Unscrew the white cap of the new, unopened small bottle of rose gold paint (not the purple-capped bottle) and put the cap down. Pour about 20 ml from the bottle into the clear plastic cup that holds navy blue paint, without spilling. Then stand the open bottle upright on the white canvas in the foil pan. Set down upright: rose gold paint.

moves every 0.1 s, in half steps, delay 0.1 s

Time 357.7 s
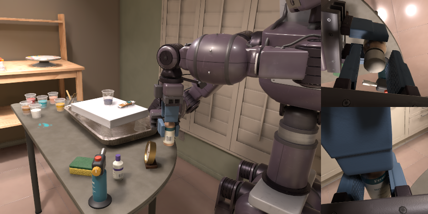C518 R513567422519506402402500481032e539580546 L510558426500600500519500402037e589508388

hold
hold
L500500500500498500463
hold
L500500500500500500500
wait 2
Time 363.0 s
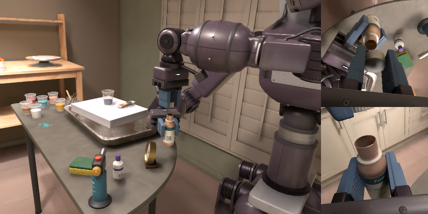C518 R513567423518507402402500482032e539580547 L508547425496600499420496440026e589505388

R477494541500508500500 L472502490495524516500
R468492559500512500500 L472504490495526516500
R459490573500514500500 L471506492496526517500
R454490583500516500500 L473516491496524517500
R450488591500516500500 L475530493496522515500
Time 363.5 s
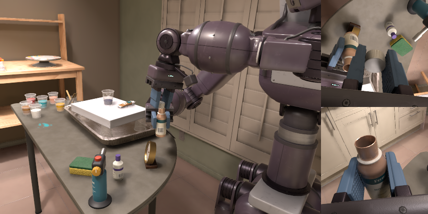C518 R504565438508507401400500492032e545576557 L501548422481598497411482458026e589505388

R448490594500518500500 L482550493497518513500
R448490594500518500500 L487566497497514510500
R449492592500518500500 L496580499498512509500
R449490592500518500500 L499584502498510506500
R449492592500518500500 L499586502499508504500
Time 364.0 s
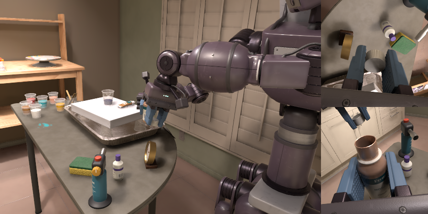C518 R491563462493507401400500507032e554572569 L498565421473596498408473471026e590515387

R448492594499518502500 L499586502499506504500
R449494595499518502500 L500586500499506504500
R448494594500518500500 L500586500499506504500
R449494592500518500500 L500586500499506504500
R448494594500518500500 L499584502499506504500
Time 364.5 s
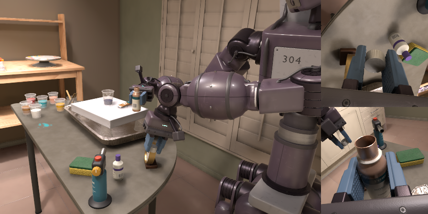C518 R478561485478507403403500522032e562570575 L498587422469595498408470476026e591527391

R449496595500518500500 L500580500499506504500
R449496595500518500500 L500574503499506504500
R449496595500518500500 L500566500499504504500
R449496592500518500500 L499554502
R450498591500516500500 L500542500499502502500
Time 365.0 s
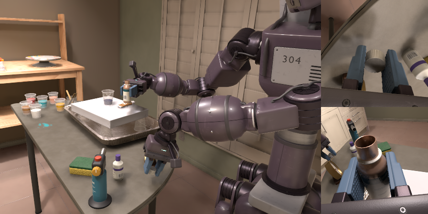C518 R465560509463507407407500537032e564567578 L498605422466594499408467480026e593537396

R451498589500516500500 L500532500
R457498579500514500500 L500524500
R465498566500514500500 L500520500
R474500548500510500500 L500514500
R482500532500506500500 L500506500500500500515
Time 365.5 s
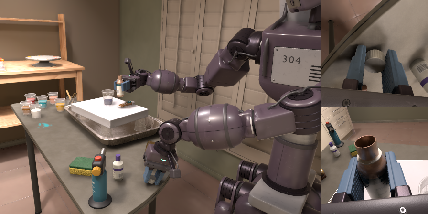C518 R455560527453507412412500547032e562565579 L498611422466594498408467481026e593540399

R489502517500504500500
R495500506
hold
hold
hold
